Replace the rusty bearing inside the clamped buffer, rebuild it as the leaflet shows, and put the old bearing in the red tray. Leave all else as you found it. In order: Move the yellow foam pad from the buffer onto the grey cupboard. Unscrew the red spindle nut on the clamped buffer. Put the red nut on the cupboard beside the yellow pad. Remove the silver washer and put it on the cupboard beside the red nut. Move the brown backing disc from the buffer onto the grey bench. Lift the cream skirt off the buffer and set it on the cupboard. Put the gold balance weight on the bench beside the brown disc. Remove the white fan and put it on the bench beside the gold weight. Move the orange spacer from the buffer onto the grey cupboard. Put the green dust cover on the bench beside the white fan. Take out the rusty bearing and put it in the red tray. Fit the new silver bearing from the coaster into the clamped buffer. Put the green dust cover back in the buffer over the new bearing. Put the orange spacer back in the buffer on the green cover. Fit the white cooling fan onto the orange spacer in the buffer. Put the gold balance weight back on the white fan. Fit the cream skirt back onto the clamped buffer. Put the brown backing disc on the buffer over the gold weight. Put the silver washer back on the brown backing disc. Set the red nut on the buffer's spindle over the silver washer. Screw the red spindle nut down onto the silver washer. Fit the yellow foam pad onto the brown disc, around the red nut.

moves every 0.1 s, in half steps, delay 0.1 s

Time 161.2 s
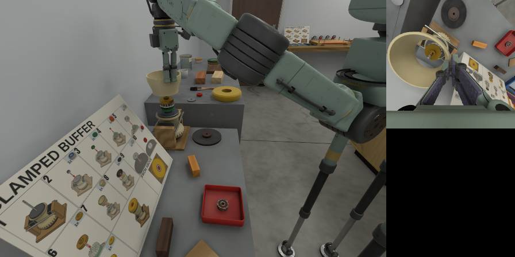C532 R478548408499600500546500411003e526517338

R500568500
R500568500
R502558499e495520483
R502544499e497512488
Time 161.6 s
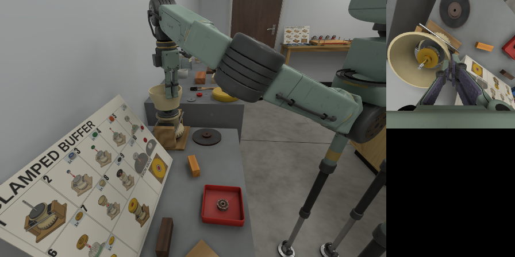C532 R478563408499600500546501411003e524523333

R500522500
hold
R500500500
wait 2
R500504500
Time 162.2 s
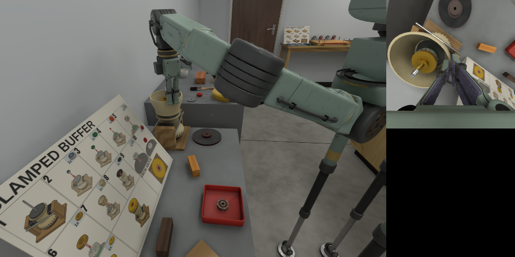C532 R478567408499600501546501411003e523525331

R500508500
R500510500
R500510500500500500516
R500508500
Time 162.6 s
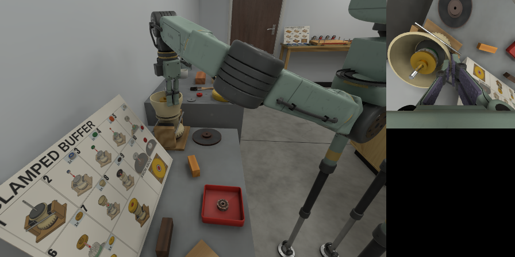C532 R478568408499600501546501411003e523525331

hold
hold
hold
hold
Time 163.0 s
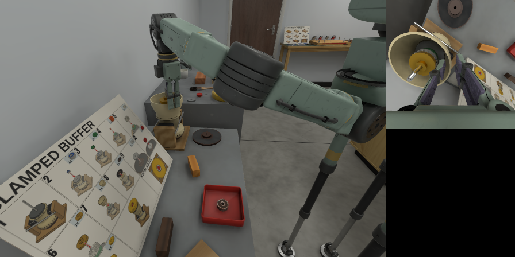C532 R478570408499600501546501411022e523526331

R500474500500500500540
R500444500500500500540
R501420502500500500540
R497414503500500500540
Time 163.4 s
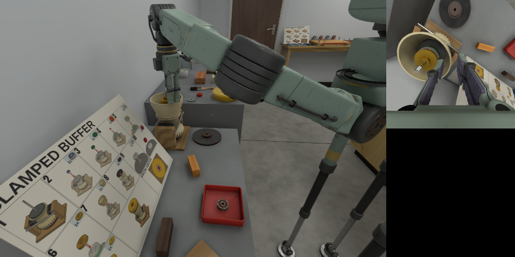C532 R478562408499600501546501411033e524523332

R492436516500500500540
R483460533498500501540
R471486551497500499540
R467502561497500499540
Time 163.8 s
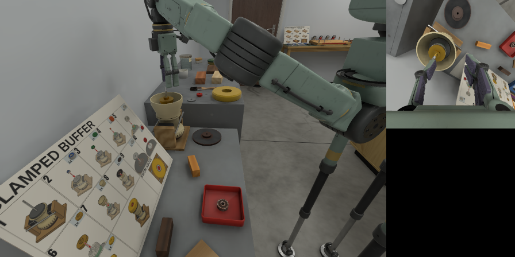C532 R476549413500600500546500411068e524518340

R474526548500500500539
R485544526
R493554509
R499558503
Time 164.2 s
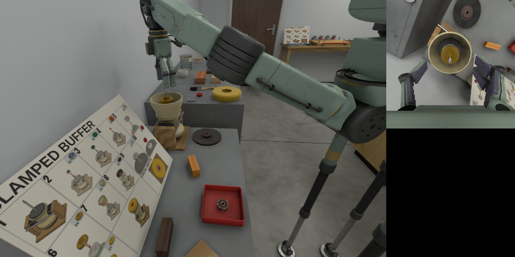C532 R471555422500600500546500411103e521521352

R500556500
R500546500500500500500
R500526500
hold
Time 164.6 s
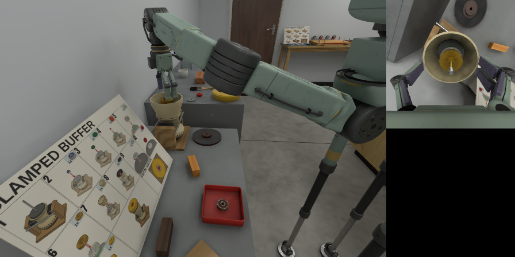C532 R471566422500600500546500411111e519526349

hold
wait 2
R500502500
R500512500
R500524500
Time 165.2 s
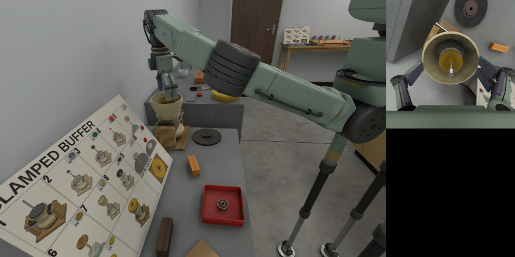C532 R471567422500600500546500411111e519526348

R500526500
R500520500
R499520498
R499526498
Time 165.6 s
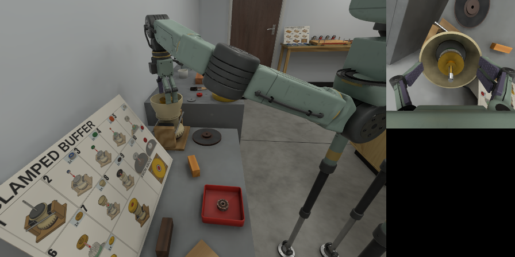C532 R471570422500600500546500411113e518528347

hold
R498520501499500498510
R498504501
R500486500
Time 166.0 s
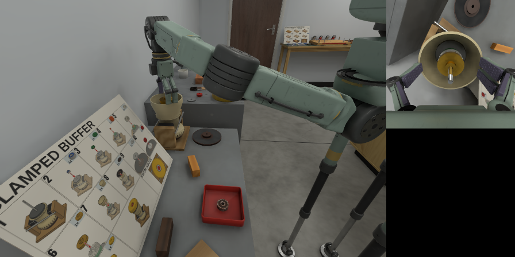C532 R471571422500600500546500411119e518528347

R500480500500500500493
R502490499500500500496
R500500500
hold
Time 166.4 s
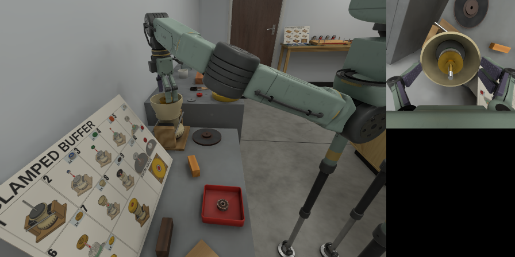C532 R471569422500600500546500411116e519527348

hold
hold
R500480500
R500460500
R501448502
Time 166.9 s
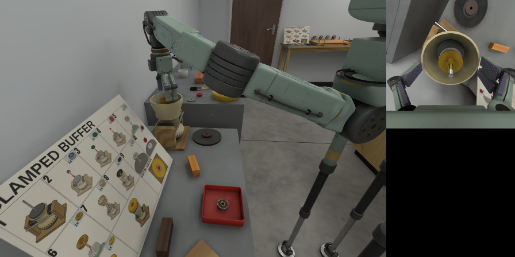C532 R471566422500600500546500411116e519527348

R503446501500500500460
R513452499500500500460
R530462498500500500460
R554482499498500501460
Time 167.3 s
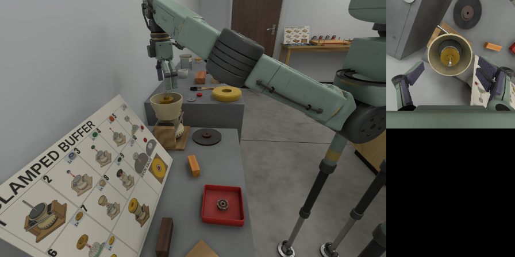C532 R473555422500600500546500411106e521522351

R575500499500500500460
R584526498500500500463e512490452
R580548499
R574566500
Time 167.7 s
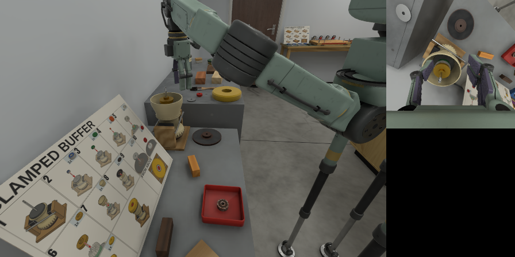C532 R489557421499600499546500411070e524519343

R566576498e484546466
R558580498e480558472
R552584500
R546588500
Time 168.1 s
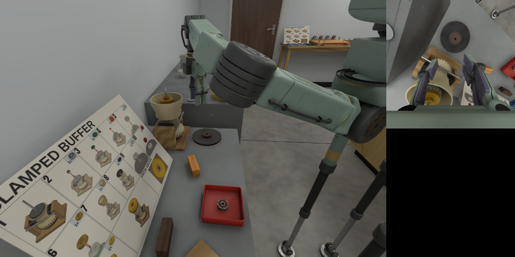C532 R502574421499600499546500411056e522526335

R539592499
R528594499
R521590498
R513574499
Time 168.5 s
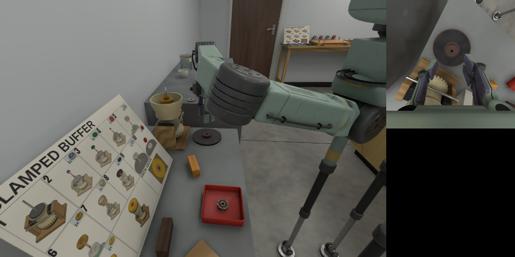C532 R510594421500600499546499411056e520534332

R506552500
R502526499
R500508500
hold
